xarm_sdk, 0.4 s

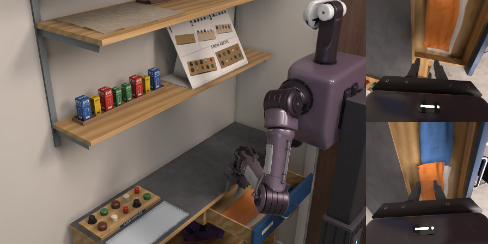R 301 -84 861, 26 1 -97, -96 -3 -26, 33. L 317 130 879, 26 0 -97, -97 -3 -26, 36. Base. Camera -543 1366 1966, 60 -66 -45, -74 -67 -1
right.set_servo_cartesian([301.1, -83.8, 860.6, -164.9, 0.1, -88.2])
right.set_gripper_position(254)
left.set_servo_cartesian([317.2, 129.6, 878.5, -165.0, -0.2, -88.3])
left.set_gripper_position(281)
base.move(0.0, 0.0, 0.0)

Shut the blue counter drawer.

right.set_servo_cartesian([296.3, -84.8, 866.2, -165.9, 0.1, -88.2])
left.set_servo_cartesian([315.3, 131.0, 886.2, -166.0, 0.0, -88.3])
base.move(-0.1, 0.2, 0.0)
